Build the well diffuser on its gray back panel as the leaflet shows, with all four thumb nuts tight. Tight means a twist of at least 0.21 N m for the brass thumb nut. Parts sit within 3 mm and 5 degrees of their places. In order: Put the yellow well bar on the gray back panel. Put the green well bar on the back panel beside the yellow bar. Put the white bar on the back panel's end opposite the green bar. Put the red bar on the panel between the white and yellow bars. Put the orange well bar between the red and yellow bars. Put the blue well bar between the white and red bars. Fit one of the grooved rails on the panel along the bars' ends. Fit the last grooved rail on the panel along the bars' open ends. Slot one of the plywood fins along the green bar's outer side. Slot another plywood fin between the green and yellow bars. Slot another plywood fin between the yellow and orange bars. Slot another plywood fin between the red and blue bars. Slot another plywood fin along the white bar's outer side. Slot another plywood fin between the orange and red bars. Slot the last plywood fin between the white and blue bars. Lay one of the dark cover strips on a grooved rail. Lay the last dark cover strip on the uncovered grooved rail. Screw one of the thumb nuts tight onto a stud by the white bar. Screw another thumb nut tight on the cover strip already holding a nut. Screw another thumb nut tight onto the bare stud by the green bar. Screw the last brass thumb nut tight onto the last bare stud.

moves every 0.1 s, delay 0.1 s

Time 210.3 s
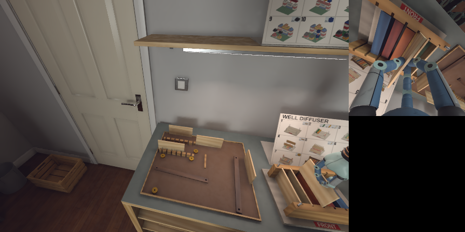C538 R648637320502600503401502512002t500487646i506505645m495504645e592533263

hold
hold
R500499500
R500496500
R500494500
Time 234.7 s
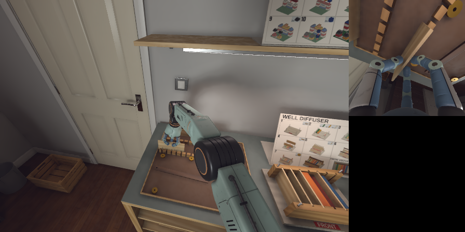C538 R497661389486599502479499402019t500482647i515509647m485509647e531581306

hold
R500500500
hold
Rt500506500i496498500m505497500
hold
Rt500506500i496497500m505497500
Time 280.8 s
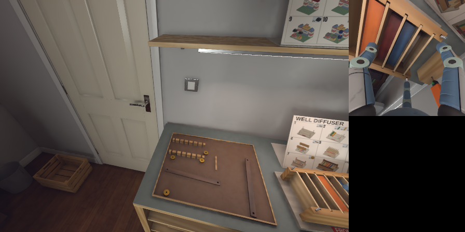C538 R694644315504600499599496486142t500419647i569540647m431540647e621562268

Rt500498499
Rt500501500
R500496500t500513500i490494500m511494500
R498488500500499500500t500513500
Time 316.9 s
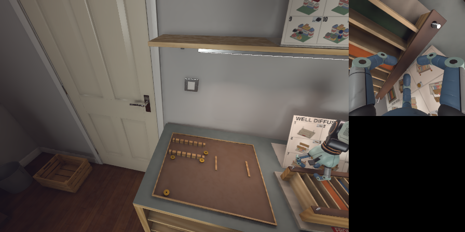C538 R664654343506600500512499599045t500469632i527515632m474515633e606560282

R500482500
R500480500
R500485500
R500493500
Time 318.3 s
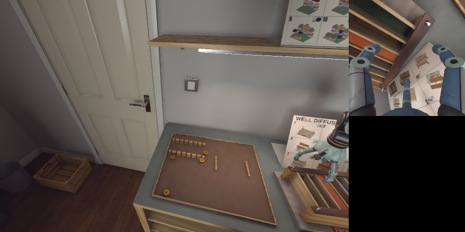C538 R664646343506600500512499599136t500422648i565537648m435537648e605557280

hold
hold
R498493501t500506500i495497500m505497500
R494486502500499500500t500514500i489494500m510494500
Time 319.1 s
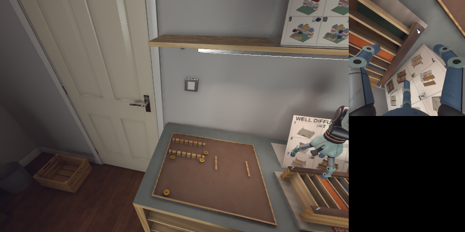C538 R655640346506600500506500600120t500432647i558534647m441534647e598552281

R455505517500492501500t500505500i490494500m509495500
R453507517499491501500t500506500i490494500m509494500
R454508517499491501500t500507500i490494500m509494500
R454510518500491501500t500508500i490494500m510494500
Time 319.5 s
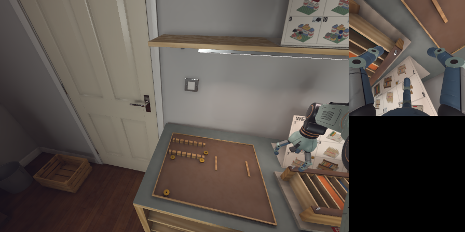C538 R635643353505600500493500600097t500439647i546527647m452528647e589549284

R455510517500492501500t500508500i490494500m510495500
R454510517500492501500t500508500i490494500m510494500
R454509517500491501500t500508500i489494500m511494500
R454510517500491502500t500509500i489494500m511494500
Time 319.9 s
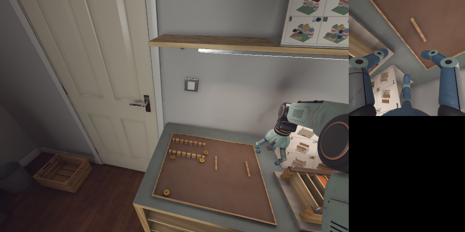C538 R614647361504600500480501598073t500449647i535520647m463521647e580549288

R453510518500491502500t500511500i489494500m511494500
R453510518500492501500t500512500i495497500m510494500
R455510517500492501500t500513500i495497500m505497500
R454510517500491501500t500513500m504498500
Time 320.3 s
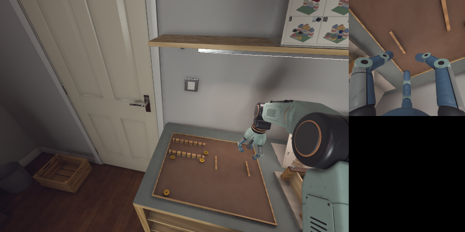C538 R591652369502600500466501594045t500464647i524514647m476514647e572552293

R454510517500491501500t500502499i496498499m504498499
R454509518501492501500t500505498i491495497m509495497
R454510517501492501500t500503499i497498499m503498499
R455511517500491501500t500510498i493496497m507496497
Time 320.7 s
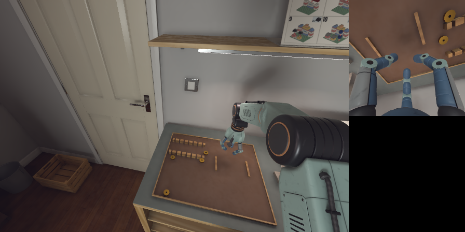C538 R573656376502600501455500589032t500470646i518511645m482511646e563557298

R459512516500492501500t500512497i490494495m510494495
R463512514500493501500t500499501i502501501m498501501
R470511511501494501500t500497502i507504503m492504503
R478511508501496501500
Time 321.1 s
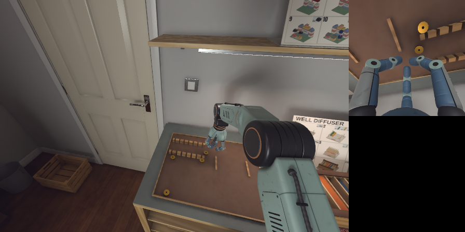C538 R555661382501600500445500583020t500478645i514508644m486508644e555565303

R487510505500498501500
R494508502
R498505501
hold
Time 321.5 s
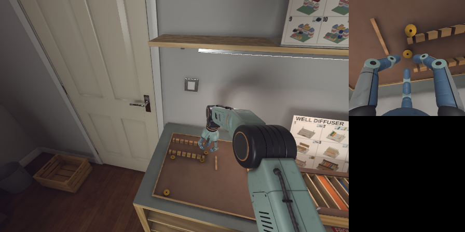C538 R550665384500600500443500582033t500475647i521512646m478512647e553568304

R500500500i501500500
hold
hold
R500507500
R499514500500499500500
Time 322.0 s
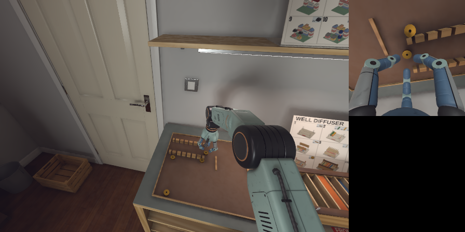C538 R550666385500600500443500582034t500475647i522512646m478512647e553569305

R499518500
R499519500
R500516500
R500511500
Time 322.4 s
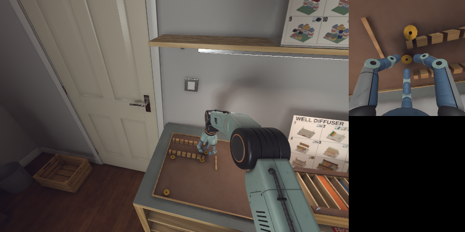C538 R550673384500600500442500581034t500475647i522512646m478512647e553573306

R500508500
R500506500
R500503500
R500501500
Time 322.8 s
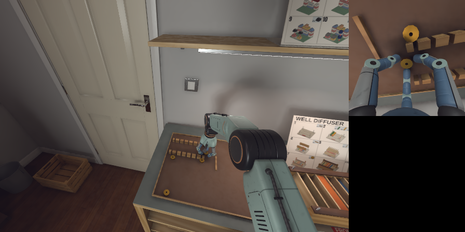C538 R550677384500600500442500581034t500475647i522512646m478512647e553574307

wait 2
Rt500505500i496498500m505498500
hold
Rt500505500i496498500m505498500
Rt500505500i496498500m505497500
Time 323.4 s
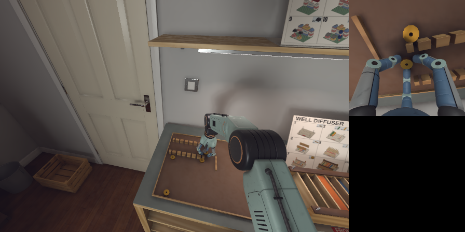C538 R550677384500600500442500581027t500479647i519511647m482511647e553574307

Rt500501500i496498500m502499500
Rt500502499i498499499m503498498
Rt500505497i494496497m507495496
Rt500507497i492496496m509494496
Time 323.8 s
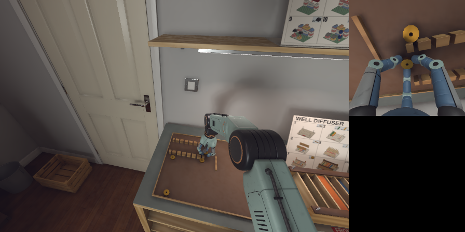C538 R550677384500600500442500581023t500481646i517510647m483510646e553574307

R500498500i493496496m508495496
R500493500
R500487500
R500480500
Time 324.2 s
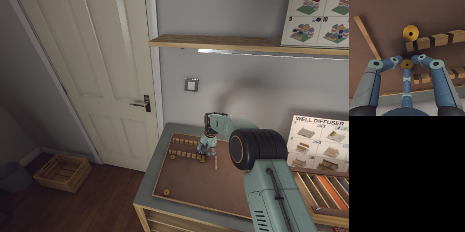C538 R550672384500600501442499581022t500481646i517509646m484510646e553572306

R501473499
R504467497500499500500
R514467491500497500500
R528471483500495500500
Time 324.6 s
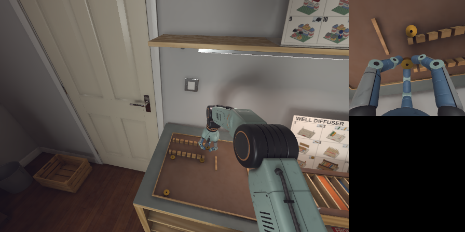C538 R554659382500600501439499579022t500481646i517509646m484510646e555563302

R539478477499493500500
R543484474499491500500
R543489473499491500500t500507497i491495496m509495496
R543491473500491499500t500508497i490495496
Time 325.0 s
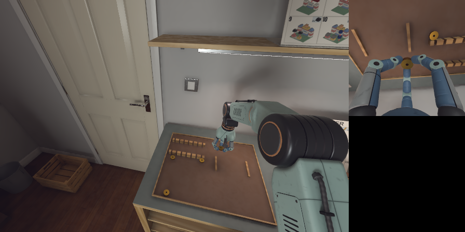C538 R573652370499600501430499571022t500481646i517509646m484510646e563551294

R544493472500491499500m510494495
R545493472499491500500t500508496
R545494473499491500500i490494495
R544494474500492499500
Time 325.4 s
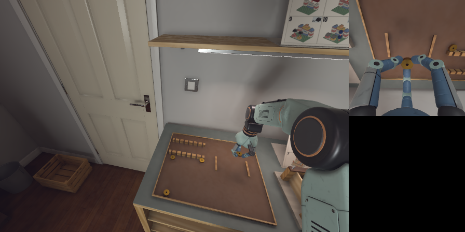C538 R590650360499600501421499562022t500481646i517510646m484510646e572544286

R543494473500492499500t500507498i491494496m509495496
R544493472499491499500t500506498i492495496m508495496
R544493473499491500500t500505498i493496497m507496497
R544494473500491500500t500507497i492496496m508495496
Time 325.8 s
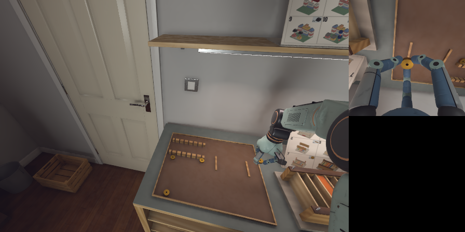C538 R613647346499600501413499549022t500481646i517509646m484510646e580540279

R544494473500491499500t500506498i493496497m507496497
R543494473499492499500t500507497i492496496m508495496
R544494473499492499500i491495496m509495496
R545494473500491499500t500506498i493496497m507496497
